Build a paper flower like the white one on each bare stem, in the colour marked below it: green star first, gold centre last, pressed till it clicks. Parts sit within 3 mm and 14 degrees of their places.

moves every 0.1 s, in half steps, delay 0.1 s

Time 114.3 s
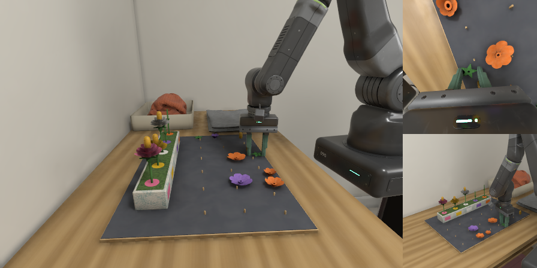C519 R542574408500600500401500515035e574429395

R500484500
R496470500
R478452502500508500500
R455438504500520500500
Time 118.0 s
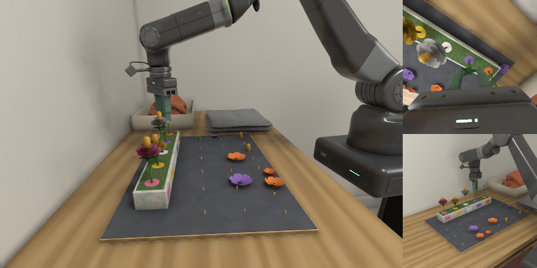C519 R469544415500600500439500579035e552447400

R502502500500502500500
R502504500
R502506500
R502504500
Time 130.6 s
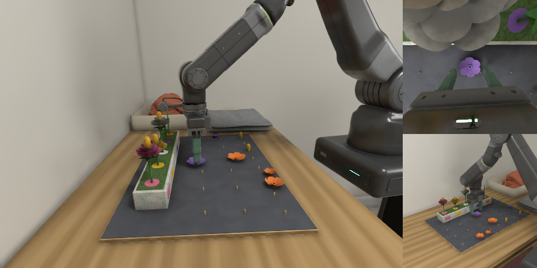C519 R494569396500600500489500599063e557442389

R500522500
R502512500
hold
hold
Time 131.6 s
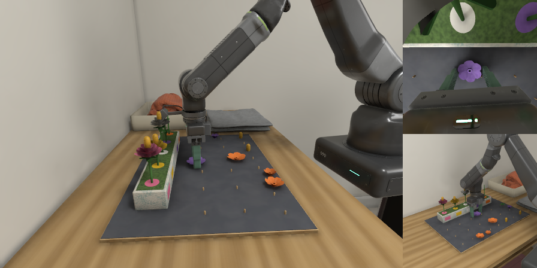C519 R493573396500600500489500599060e555445389

R502498500500500500497
hold
hold
R502488500
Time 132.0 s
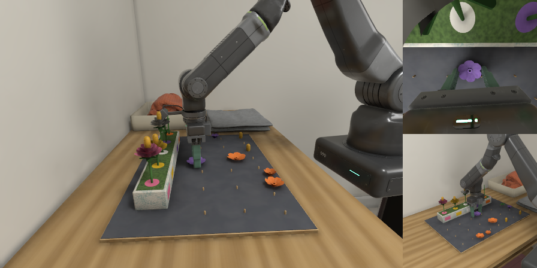C519 R494573396500600500489500599055e555445389

R500474500
R498456504500492502500
R493440511500482500500
R482426523500474500500
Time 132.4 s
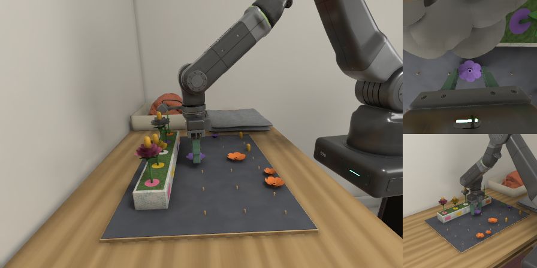C519 R493568397500600500487500599055e557442389

R471422534500468500500
R462426541500464500500
R456430542500464500500
R448438546500470500500
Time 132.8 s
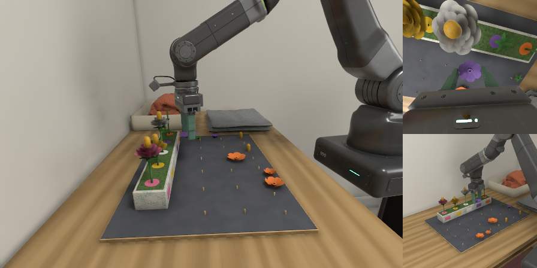C519 R487552403500600500464500593055e561438394

R442450545500476500500
R443472537
R448490526
R463500513
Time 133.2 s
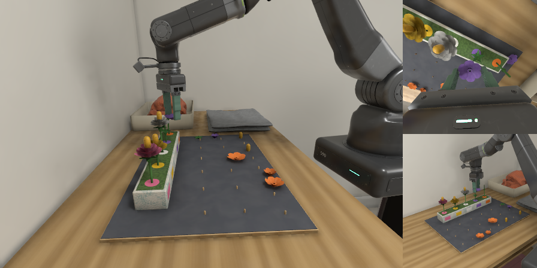C519 R475541413500600500448500586055e557442398

R480506504
R494508499
R500506500
R502504498
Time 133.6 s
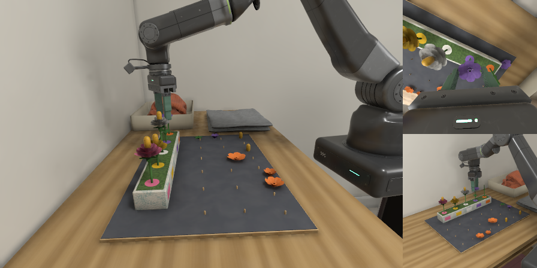C519 R469542415500600500449500586055e553446399

hold
hold
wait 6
R502498498500498500500
hold
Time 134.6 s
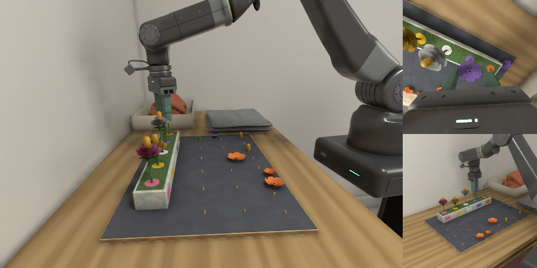C519 R469543414500600500449500586055e552446399

hold
hold
R502504500
R502508500
R502508500
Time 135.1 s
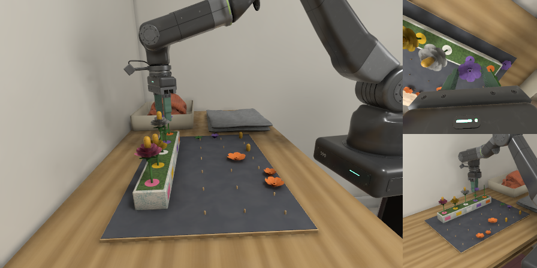C519 R469543414500600500448500585055e552447399

R502504500
R502502500
R502504500
R502512498
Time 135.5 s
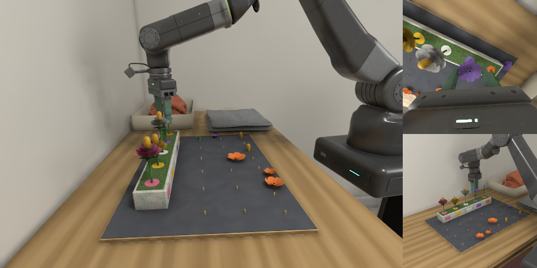C519 R469545414500600500448500585055e552447399

R502520498
R502524498
R502524500500500500509
R502516500
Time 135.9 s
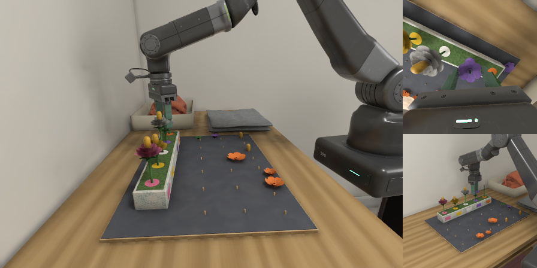C519 R469549414500600500448500585055e550449399

hold
hold
hold
hold
R502494500
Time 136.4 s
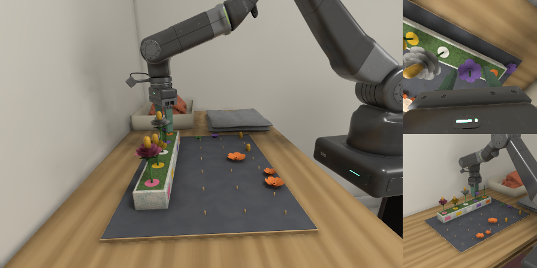C519 R469551414500600500448500585064e550449399

R502490500
R502486498
R502484498
R498486500
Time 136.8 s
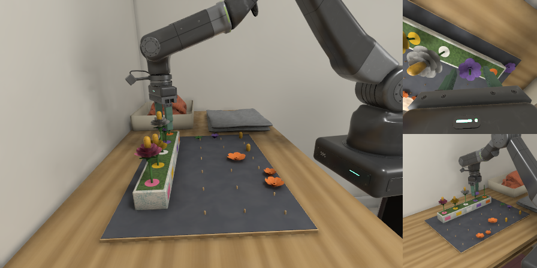C519 R469549414500600500448500585064e550449399

R492488501500500500487
R486490501
R480488502
R475486506
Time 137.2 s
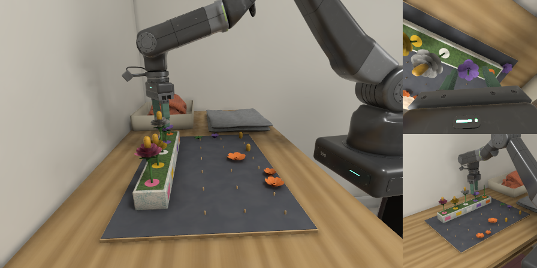C519 R466547415500600500448500585051e550449399

R471486510
R468488517500498502500
R468490523500494502500
R471494532500482500500
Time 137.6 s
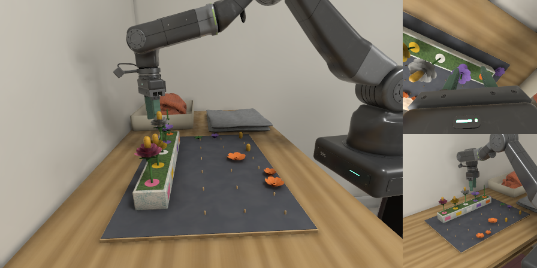C519 R459544418500600500447500585051e546454400

R475500536500470500500
R478506540500464500500
R484508543502464500500
R490514541502464502500
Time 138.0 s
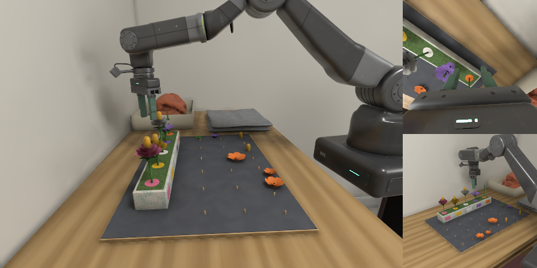C519 R454545426501600500429501571051e541461405

R494514542500464502500
R498518542500464500500
R500520542500464500500
R503522540500464500500
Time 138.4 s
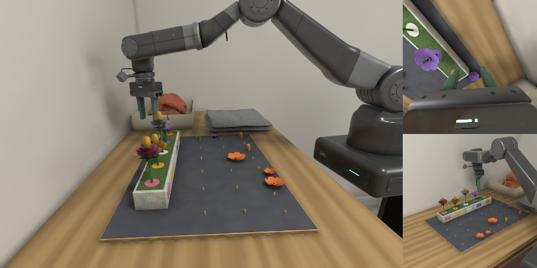C519 R452549436500600500413500549051e538465409

R507524539500464500500
R509526537500464500500
R511526533500464502500
R515528531500464502500
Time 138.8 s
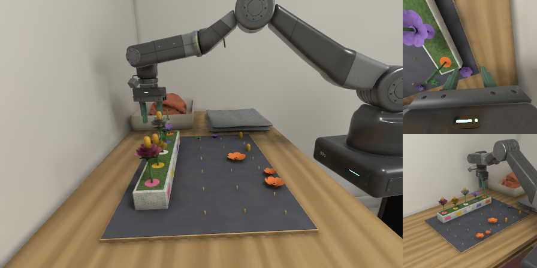C519 R453555444500600500403500522051e537469414

R518528530502464500500
R518530524502466500500
R517528517500468500500
R517522514500470500500
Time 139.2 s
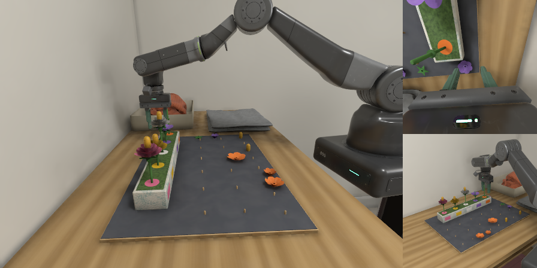C519 R457562450500600500400500496051e537470418

R515518507500474500500
R514512501500480500500
R512508501500486502500
R508506501
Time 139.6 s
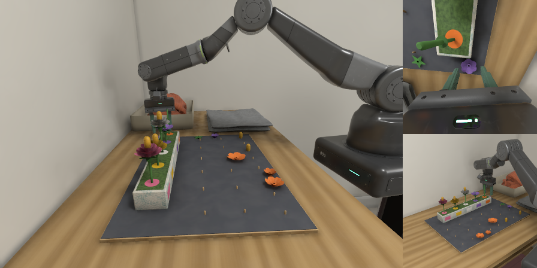C519 R459566452500600500403500478051e537469419

R504504498500498500500
hold
hold
hold
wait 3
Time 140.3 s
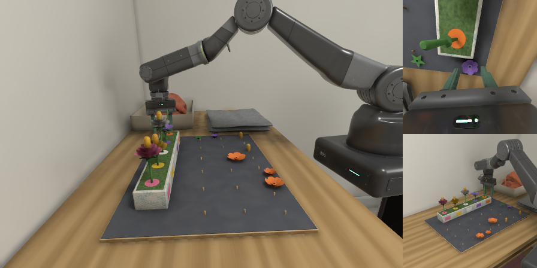C519 R460567452500600500403500476051e538469419

hold
R502510498
R502522498502502500500
R502524498
R502518498
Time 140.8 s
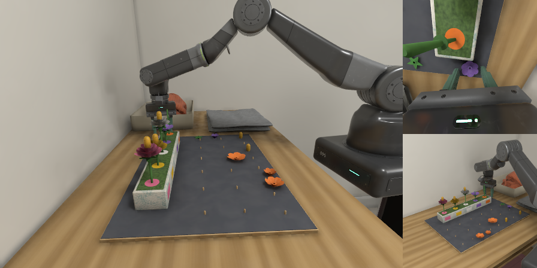C519 R460570452500600500403500477051e537470419

R502510498
hold
hold
R502498498500500500497
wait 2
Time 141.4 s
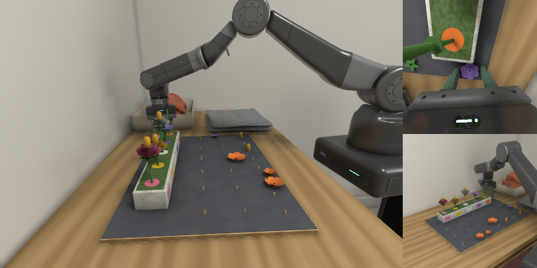C519 R460572452500600500403500477051e536472419

hold
hold
R502498500500500500497
hold
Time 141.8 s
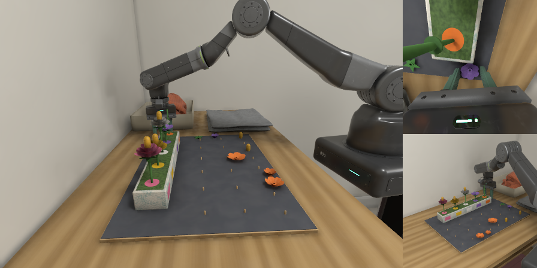C519 R460572452500600500403500477045e536472419

R502498498500500500497
hold
hold
R502496498
R502494498
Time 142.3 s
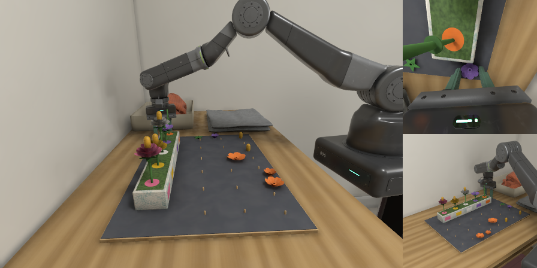C519 R460572452500600500403500477042e536472420

R502492500
R502490500
R502488498
R502486498
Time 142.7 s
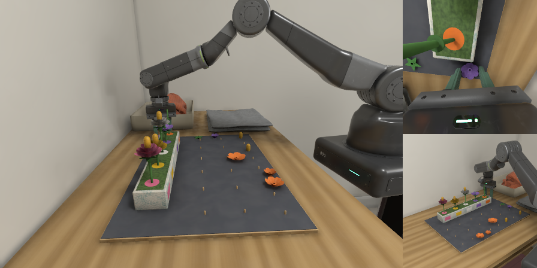C519 R460571452500600500403500477042e537471420

R500486498
R498488498
R496490498
R492490497
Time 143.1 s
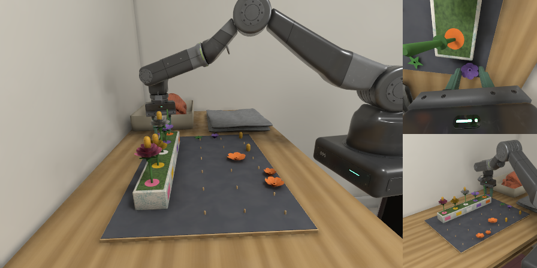C519 R460569452500600500403500477042e537471419

R488490497
R488488497
R486486495
R487482493
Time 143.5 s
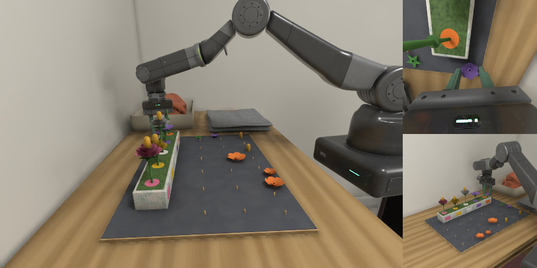C519 R457567452500600500403500477042e536472419

R487480489
R487476487
R489476485500504500500
R492474481500512502500
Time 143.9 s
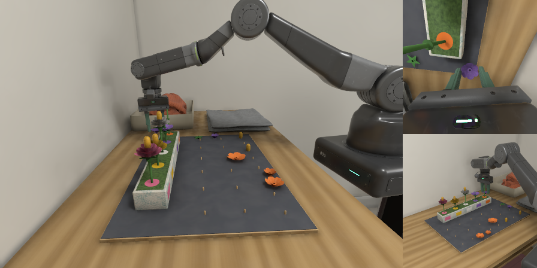C519 R453563450500600500403500477042e535473418

R496474478500520502500
R498472476500530500500
R502474474500536500500
R504474474500536500500
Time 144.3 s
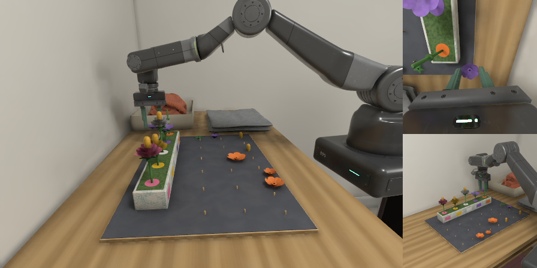C519 R452558445500600500400500492042e536472415

R508474475500536500500
R510476475500538500500
R510478473500536500500
R512478473500536500500
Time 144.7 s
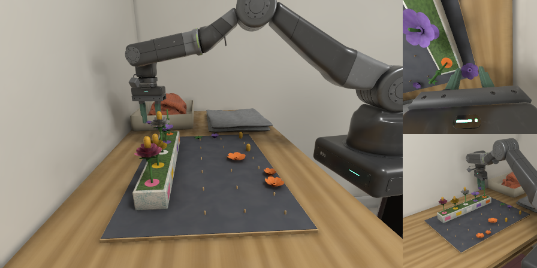C519 R453553440500600500402500520042e538467412

R514480473500536500500
R514480475500536500500
R514480473500536500500
R516480473500538500500
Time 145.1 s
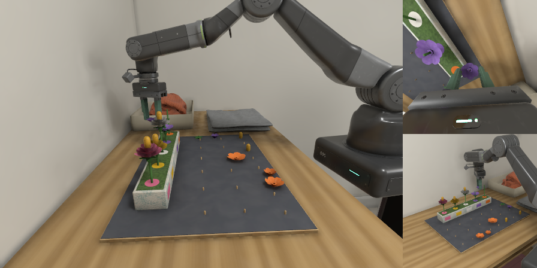C519 R455548434500600500411500546042e541462409

R518480473500538500500
R518482473500536500500
R518484473500536500500
R518486473500536500500
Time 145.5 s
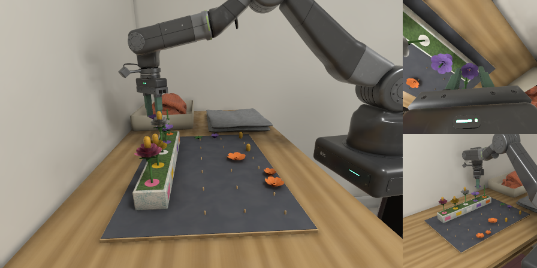C519 R459545429500600500428500569042e544456406

R520484474500536500500
R520484474498536500500
R520486474500536500500
R520488476500536500500
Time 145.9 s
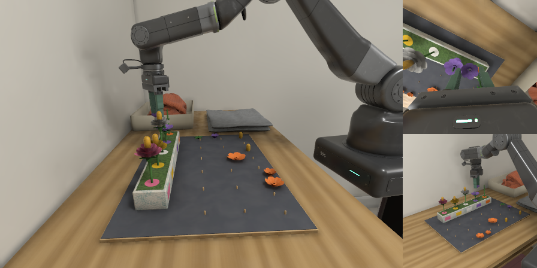C519 R462542423500600500450500587042e548452403

R520490476500536500500
R518492479500534500500
R516496481500530500500
R513498485500528500500
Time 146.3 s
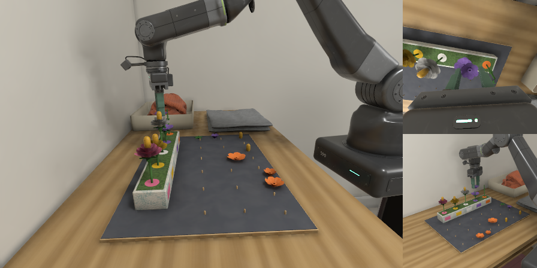C519 R466540418500600500475500597042e551448401

R513500487500524500500
R511502489500522500500
R507502493500516500500
R504502496
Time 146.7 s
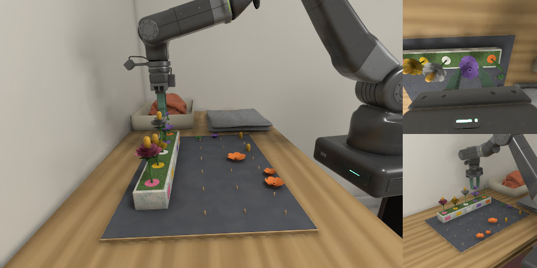C519 R469540415500600500495500600042e553446399

R504502498500502500500
R504502498
R502502498
R502506500
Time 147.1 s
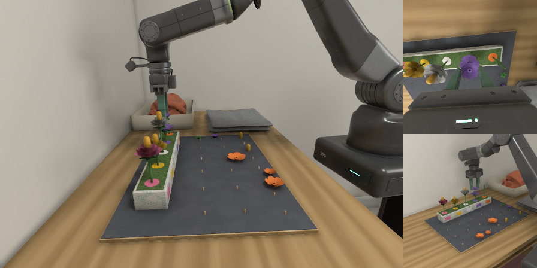C519 R469541415500600500498500600042e553446399

R502506500
hold
hold
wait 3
R502502500
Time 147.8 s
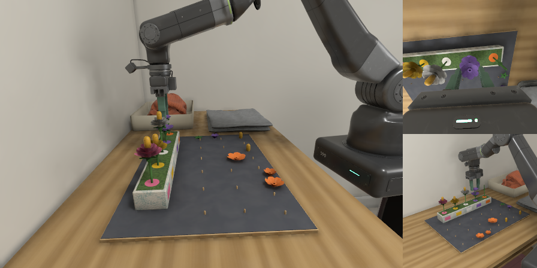C519 R469542415500600500498500600042e553446399

R502506500
R502506498
R502504498
R502504500
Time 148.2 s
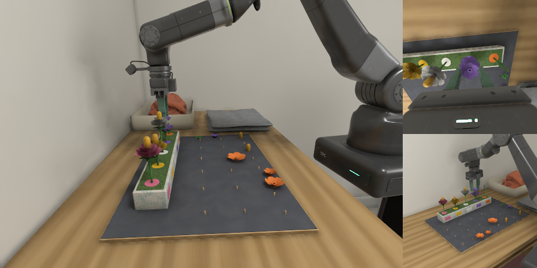C519 R469543414500600500498500600042e552446399

R502506500
R502508500
R502512498
R502518498
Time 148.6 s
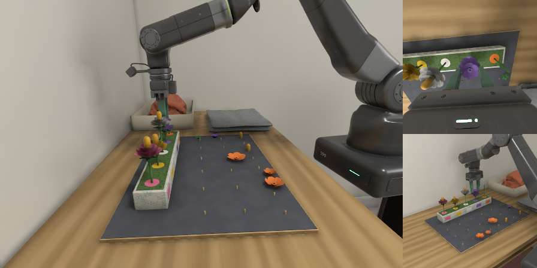C519 R469545414500600500498500600042e552447399

R502520500500500500509
R502512500
hold
hold
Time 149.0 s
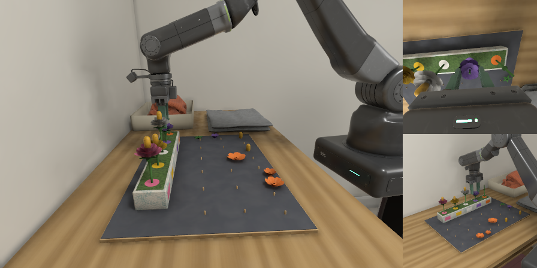C519 R469549414500600500498500600042e551448399

hold
hold
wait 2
R502484500
R506470503500500500488
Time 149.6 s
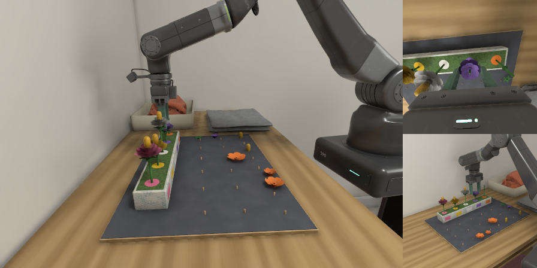C519 R469549414500600500498500600051e551448399

R521466516
R539470534
R560486553
R575504567
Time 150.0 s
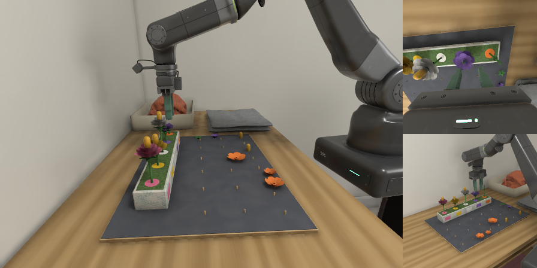C519 R475542420500600500498500600039e555444401

R578520571
R578528569
R577534567500502500500
R575538565
